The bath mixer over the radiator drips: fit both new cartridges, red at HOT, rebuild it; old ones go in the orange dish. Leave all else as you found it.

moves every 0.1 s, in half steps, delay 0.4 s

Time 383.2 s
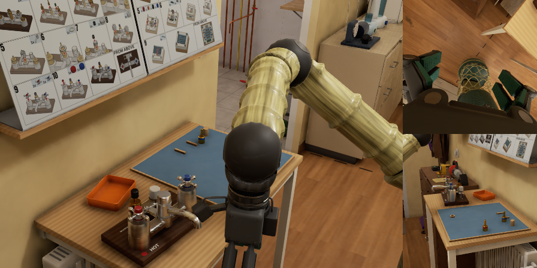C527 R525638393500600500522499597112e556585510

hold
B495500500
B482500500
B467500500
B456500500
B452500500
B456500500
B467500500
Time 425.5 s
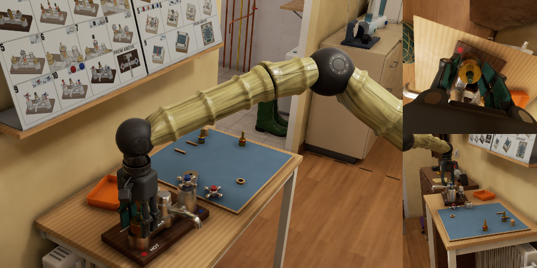C527 R471673465500600500418500557050e580588506

R502498499500450500500
R500500500500426500500
R500500500500406500500
R500500500500396500500
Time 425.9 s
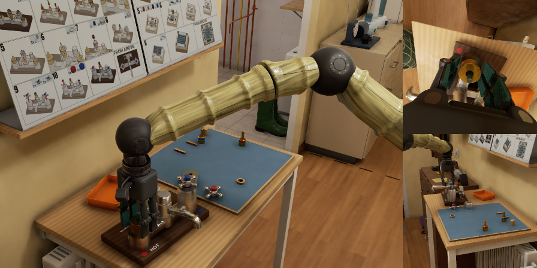C527 R470672465500600500418500557050e581588505

R500500500500396500500
R500500500500396500500e494524520
R500500500500396500500
R500500500500396500500
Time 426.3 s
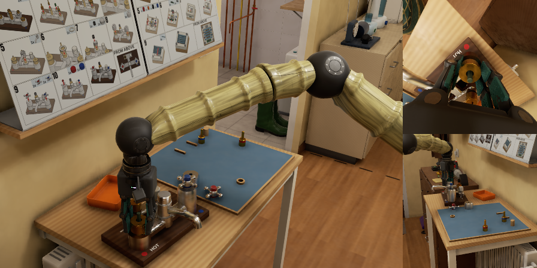C527 R471672465500600500400500500038e580592510

R500500500500396500500
R500500500500396500500
R500500500501396502500
R500500500501396502500
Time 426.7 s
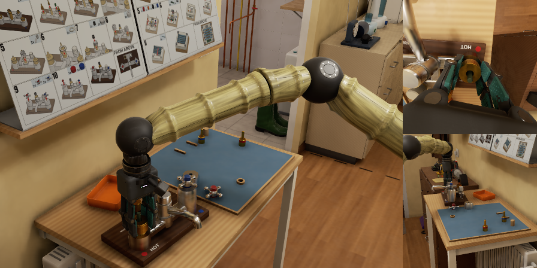C527 R471672465500600500430500429038e579597516

R500500500501396502500
R500500500501396502500
R500500500501396502500
R500500500501396502500
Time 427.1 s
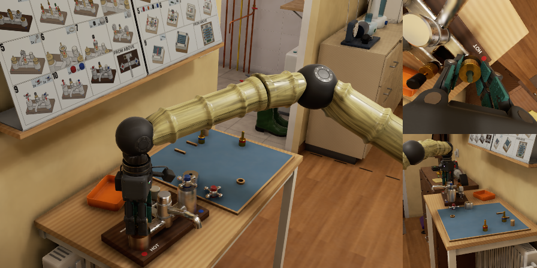C527 R471672465500600500501500400038e577603520

R500500500501396502500
R500500500501396502500
R500500500501396502500
R500502500501396502500
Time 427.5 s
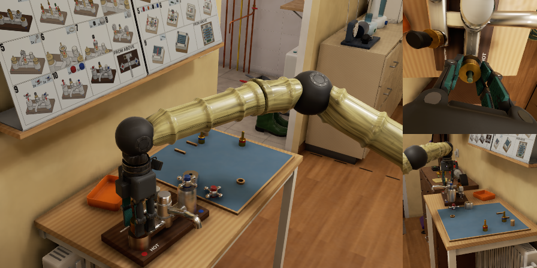C527 R470672465500600500572499431038e576609523

R500502500501396502500
R500502500501396502500
R500502500501396502500
R500502500501394502500
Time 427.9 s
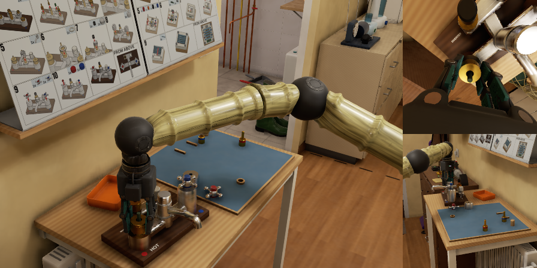C527 R470672465501600500600499502038e575614525

R500502500499396503500
R500502500498396501500
R501502502498404501500
R500502500498440501500
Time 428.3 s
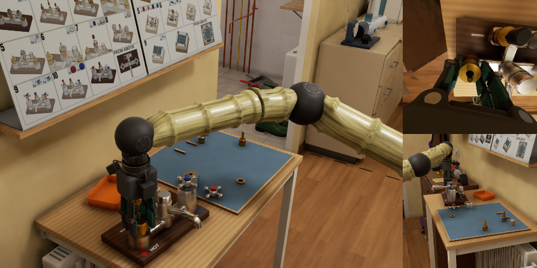C527 R470672465501600500569499573038e574618526

R500502500498478501500
hold
hold
R500502500498524501511
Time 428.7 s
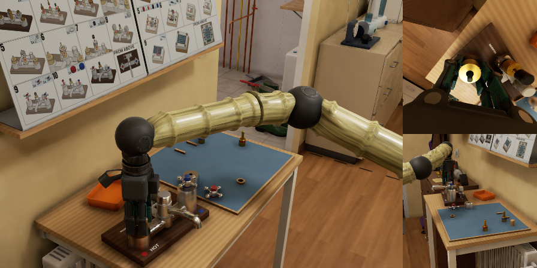C527 R470672465500600500503500600038e573621527

R500504500498552501500
R500502500498576501500
R502500499500594500500
R502498499500602500500
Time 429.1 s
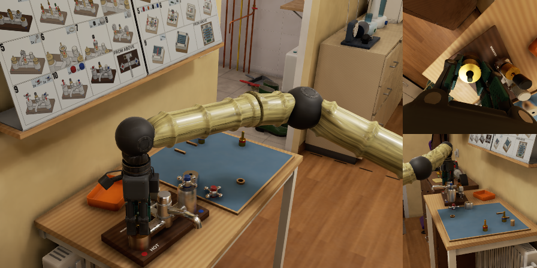C527 R470672465500600500500500600038e573622527

R499500498500602500500
R500500500498604501500
R502498499498602501500
R500498500500602500500
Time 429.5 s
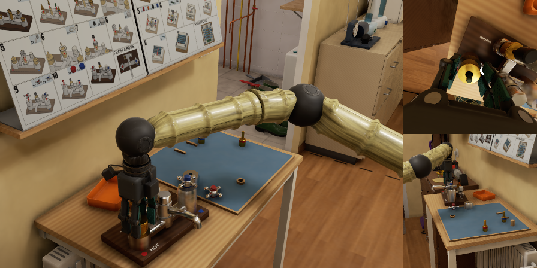C527 R471672465500600500558500581050e574619527

R499498498500604500500
R499500498500604500500
R502500499500602500500
R500498500500602500500
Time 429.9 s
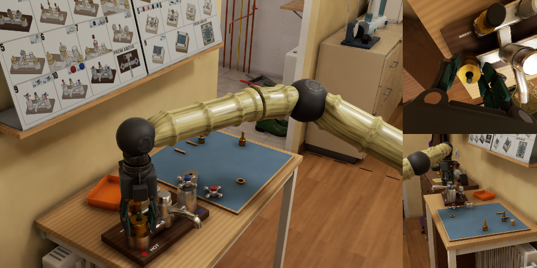C527 R471672465500600500599500517050e575616526

R502498499498602501500e506472489
R502500499498602501500
R500498500500604500500
R500498500500604500500
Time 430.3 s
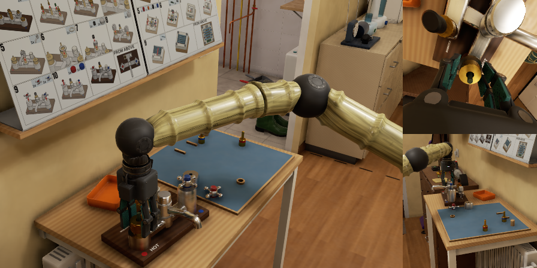C527 R470672465500600500582500442050e575611524

R499500498500602500500
R500498500500602500500
R500500500500602500500
R502498499500602500500
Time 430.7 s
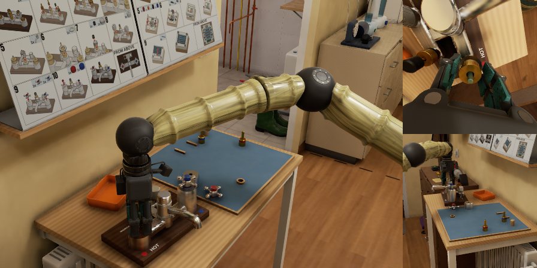C527 R470672465500600500516500401050e577606521

R502498499500604500500
R499498498500602500500
R499498498500602500500
R500500500500602500500e507468473
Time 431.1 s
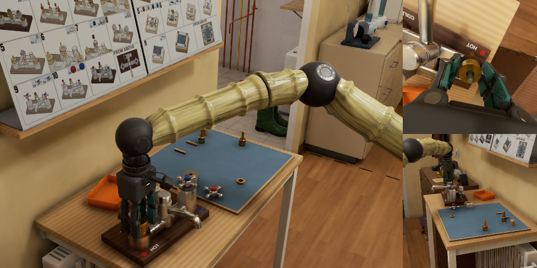C527 R470672465500600500442500418050e578601518

R500500500500602500500
R501498497500602500500
R500498500500596500500
R500498500500560500500
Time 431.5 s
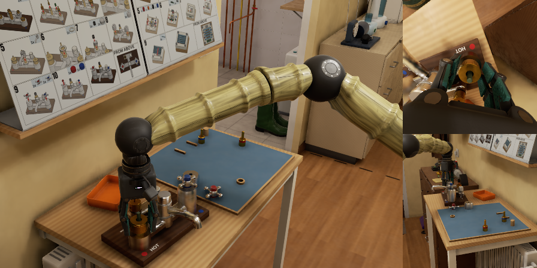C527 R470672465500600500401500483050e579595513

hold
hold
hold
R502498499501476502478
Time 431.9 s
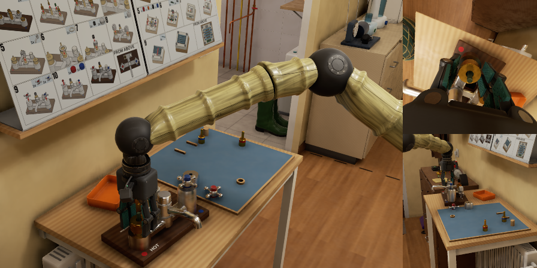C527 R470672465500600500415500552050e580589507

R502496499501450502500
R501496502500426500500
R500498500500408500500
R500498500500398500500
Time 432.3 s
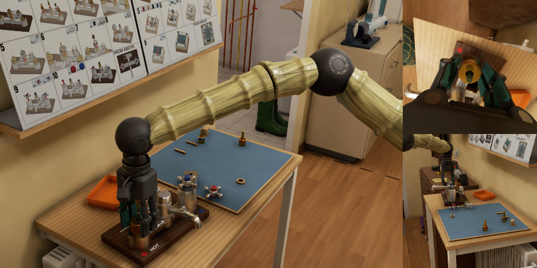C527 R470672465500600500415500553050e580588506

R500498500500396500500
R500498500500398500500
R500498500502398499500
R500498500502398499500
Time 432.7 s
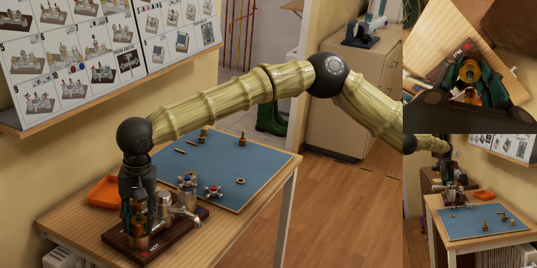C527 R471672465500600500400500495039e580592511

R500498500500396500500
R500498500500396500500
R500498500502398499500
R500498500501398502500
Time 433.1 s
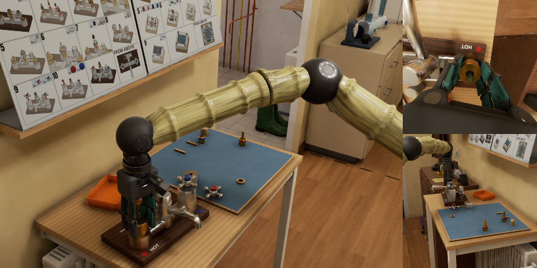C527 R471672465500600500433500426039e578598517

R500498500501398502500
R500498500501396502500
R500498500501398502500
R500498500501396502500
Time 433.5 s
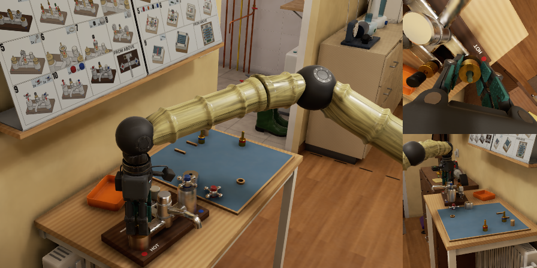C527 R471672465500600500504500400039e577604521

R500498500501396502500
R500498500501398502500
R500498500501398502500
R500498500501396502500
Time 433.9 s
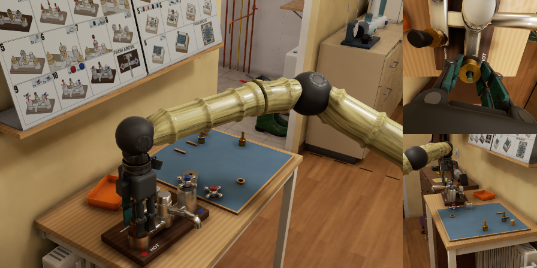C527 R471672465500600500574499432039e576610524

R500498500501396502500
R500498500501398502500
R500498500501398502500
R500498500501396502500
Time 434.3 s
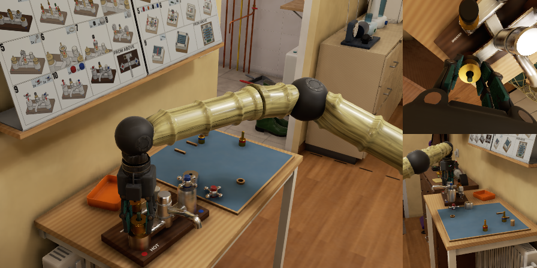C527 R470672465501600500600499504039e575614525

R500498500499398503500
R502500499500398500500
R500500500502404499500
R500502500502440499500
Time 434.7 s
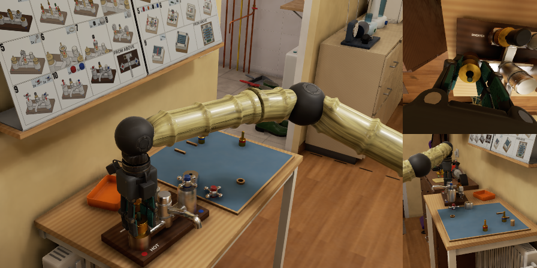C527 R470671465500600500568499574039e574618526

R500500500500480500500
hold
hold
R502478499
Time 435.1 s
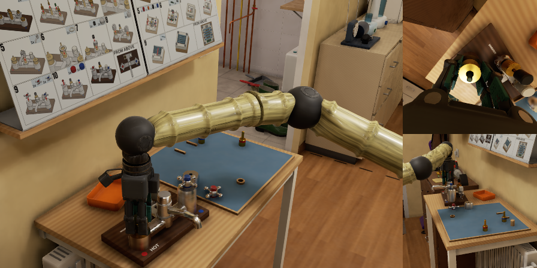C527 R470671465500600500502500600039e573621528

R503454501
R504426505500508500500
R508414514500520500500
R525430541500542500500
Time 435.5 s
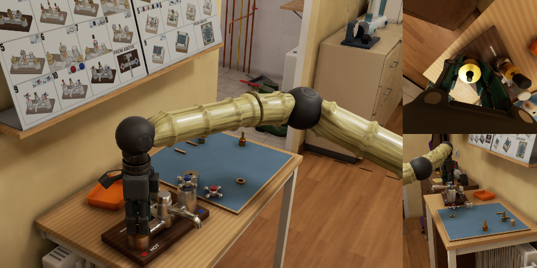C527 R470671465500600500499500600039e573622528

R543456571500560500500
R550474587500568500500
R554482590499570498500
R555486587499570498500
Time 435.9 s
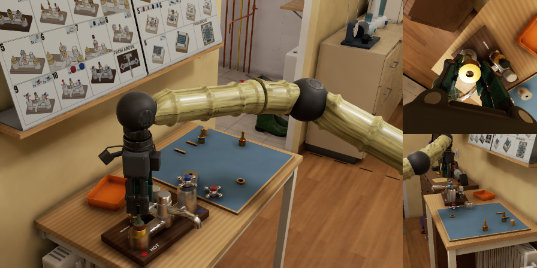C527 R472656467500600500510500599039e575615527

R554492590499570498500
R552494591499568498500
R554498590499568498500
R555498587500570500500
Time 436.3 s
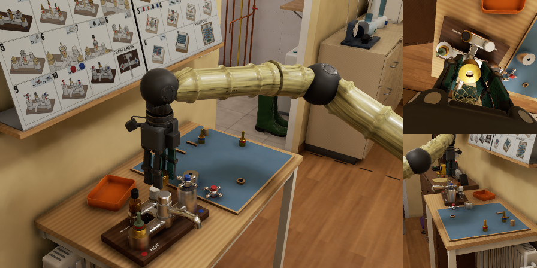C527 R483650486499600500558500581039e586609541

R555502587500570500500
R552516586499570498500
R548534584499570498500
R544546579500568500500
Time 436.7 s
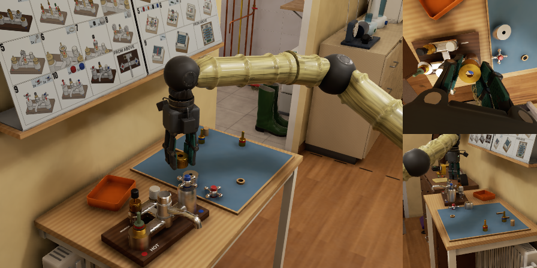C527 R495649506500600500591500541039e601607557

R544554574500568500500
R545558572499570498500
R543560571499570498500
R537570562502570499500
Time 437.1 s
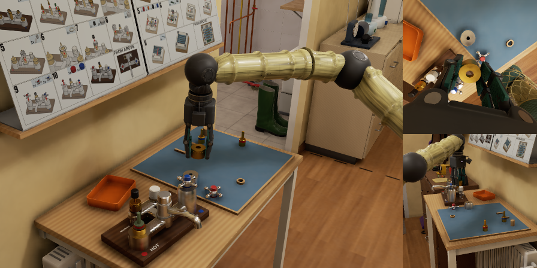C527 R506655525499600500599501488039e615608569

R529578550502568499500
R520580530500560500500
R512572517500550500500
R504552505500530500500
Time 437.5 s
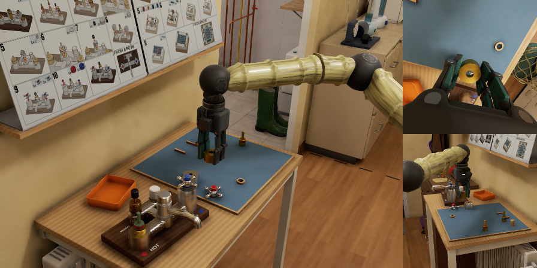C527 R515668541500600500580500439039e628613579

R500530500500512500500
R499512498
hold
hold
